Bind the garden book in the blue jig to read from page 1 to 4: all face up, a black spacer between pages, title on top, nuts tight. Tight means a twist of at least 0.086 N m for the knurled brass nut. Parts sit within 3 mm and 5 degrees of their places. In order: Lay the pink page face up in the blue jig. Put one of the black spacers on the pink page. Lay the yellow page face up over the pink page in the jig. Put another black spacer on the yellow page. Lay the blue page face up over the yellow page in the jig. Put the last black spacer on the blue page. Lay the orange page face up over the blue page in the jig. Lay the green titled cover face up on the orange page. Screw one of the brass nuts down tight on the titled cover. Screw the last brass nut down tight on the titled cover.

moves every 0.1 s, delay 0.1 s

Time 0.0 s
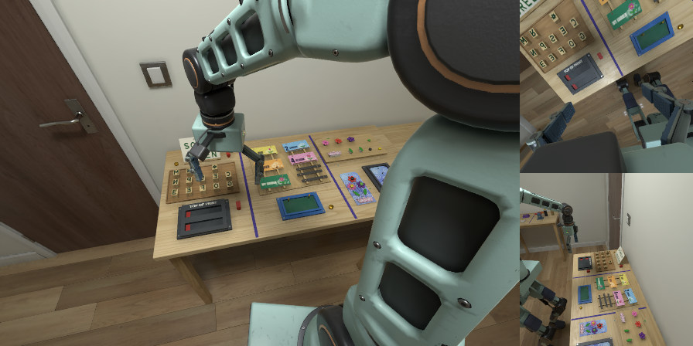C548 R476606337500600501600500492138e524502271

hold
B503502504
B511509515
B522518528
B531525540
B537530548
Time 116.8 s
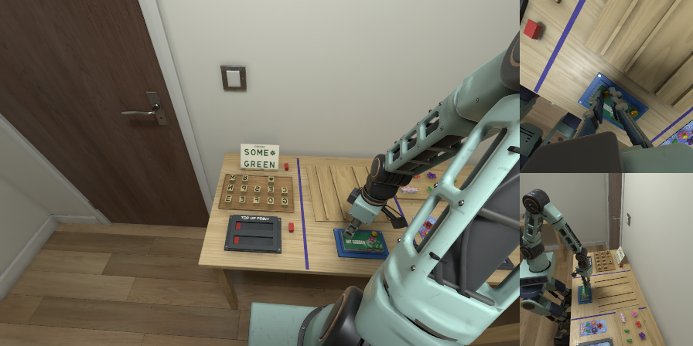C548 R570658328500600501587500549015e556511288

R500500500499559500500
R500500500499558500500
R500501500499558500500
R500501500500559500500
R500501500500558500500
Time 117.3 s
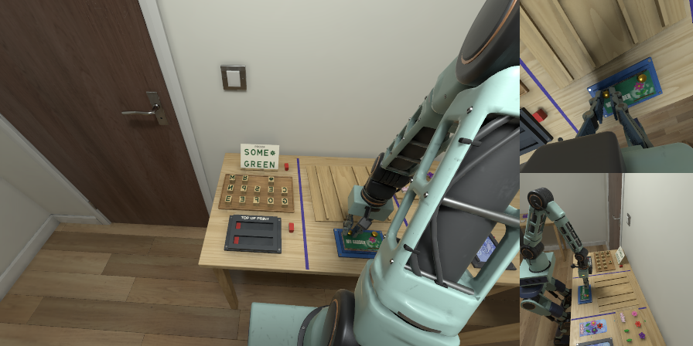C548 R570658328500600500588500453015e548511292

R501501500499558500500
R501501499499559500500
R500501499499559500500
R500501499500559499500
R500501500499558499500
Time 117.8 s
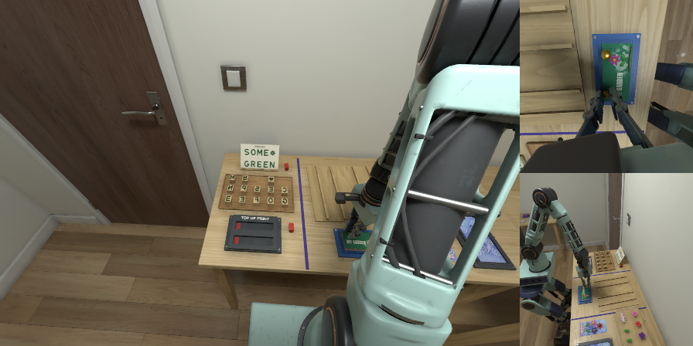C548 R570658328500600500496500400015e540512296

R500501500499554500500
R500501500499545500500
R500501500500538500500
R500501499500532500500
R500501499499530500500
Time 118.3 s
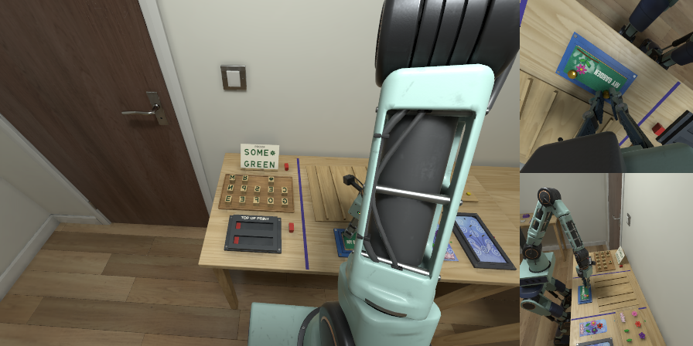C548 R570658328500600501417500444015e533513299

R500501499499529500500
R500501500499529500500
R500501499500529500500
R500501499500526500500
R500501499499519500500
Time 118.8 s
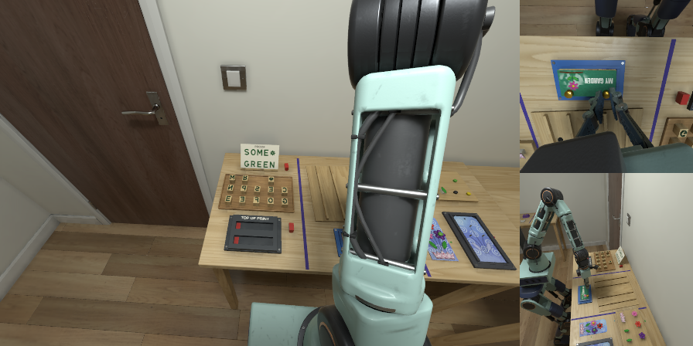C548 R570658328500600501400500493015e528515302

R500500500500494500500
hold
hold
hold
hold
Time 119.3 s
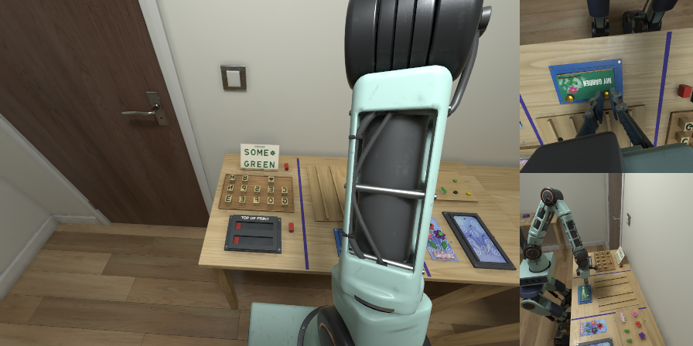C548 R570658328500600501401500489015e529515301

R501500500500522500500
R501500500500541500500
R500500500499531500500
R500500499499512500500
R500500500500503500500
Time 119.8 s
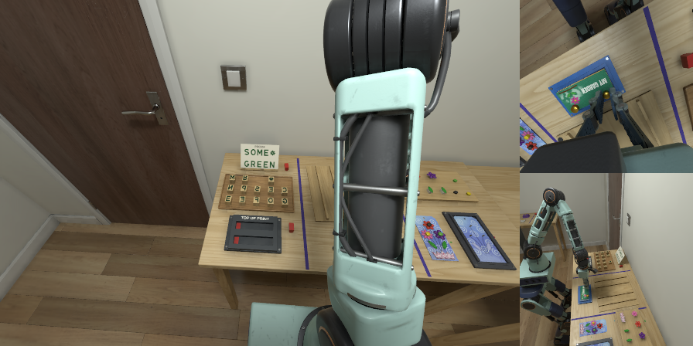C548 R570658328500600501404500528016e525517303

hold
hold
R500500500500500500514
hold
hold
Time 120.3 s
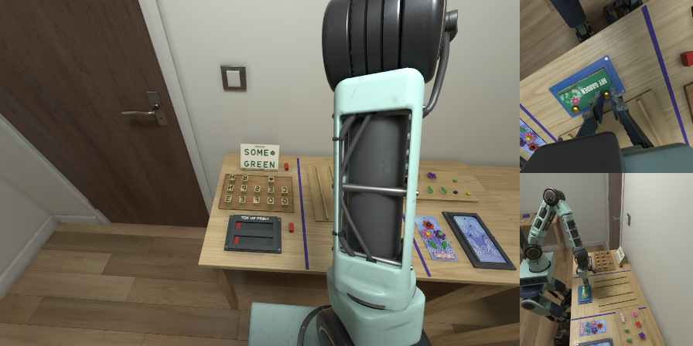C548 R570658328500600501404500529025e525517303

hold
R500499500
R500493500
R500485499
R500471498
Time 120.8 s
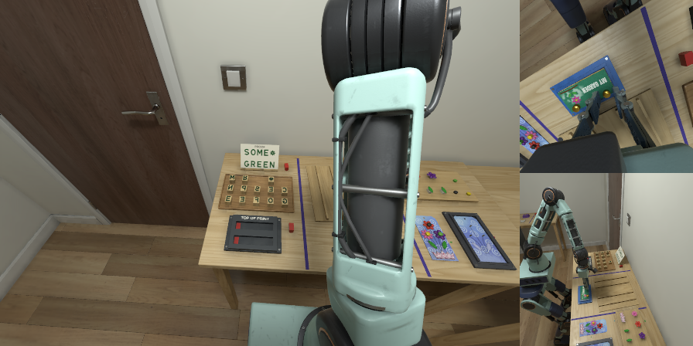C548 R570653328500600501404500529030e523515301

R500461496500497500504
R499464494500482500500
R499474494500465500509
R500479493499454500500
R500481491499449500505
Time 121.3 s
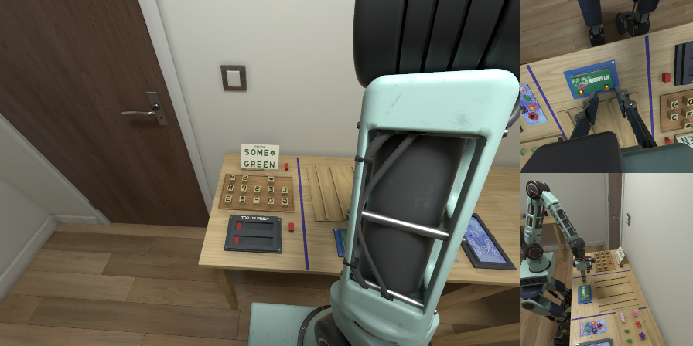C548 R570637324500600501403500475041e525505282

R500480490500447500500
R499480489500447500505
R499481490500450500500
R499483491499455501500
R500488493499467501500
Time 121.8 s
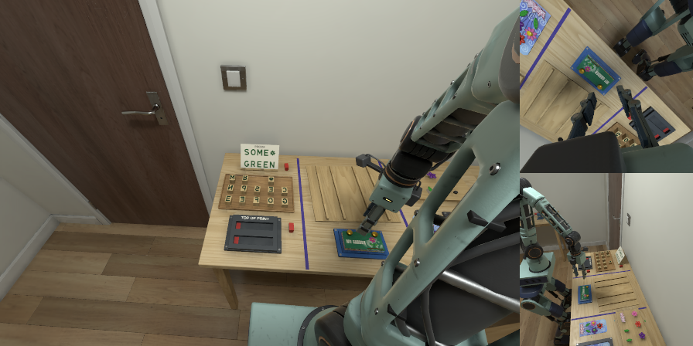C548 R569627319499600500455500410049e534500263

R500493495500479500500
R500497498500490500500
R500499499
hold
R500500500
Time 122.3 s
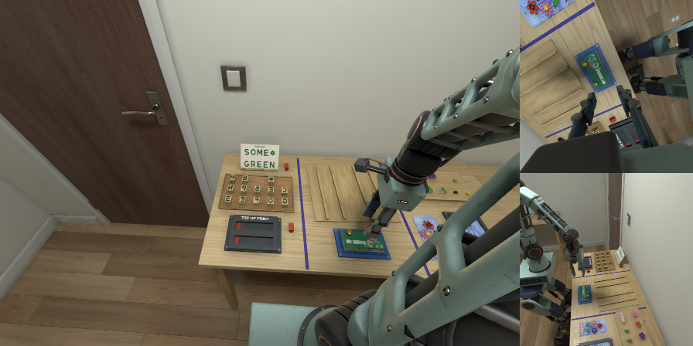C548 R569625318499600500474500403049e536500259

hold
hold
hold
hold
hold
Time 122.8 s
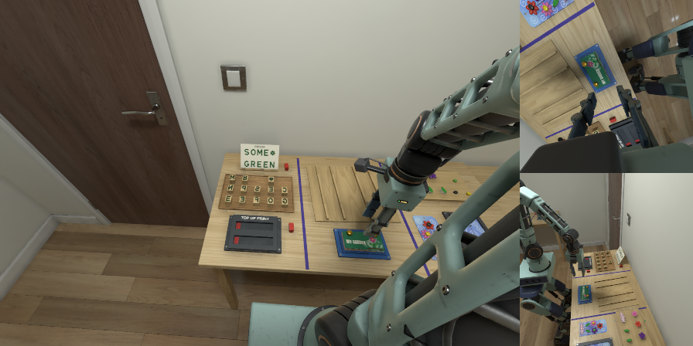C548 R569625318499600500474500404049e535500259

hold
hold
hold
hold
hold
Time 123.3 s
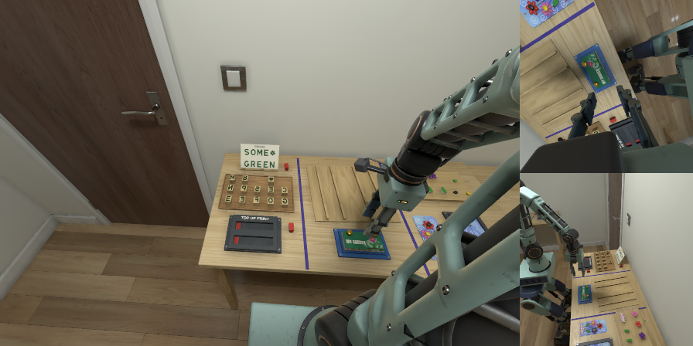C548 R569625318499600500474500404049e535500259

done
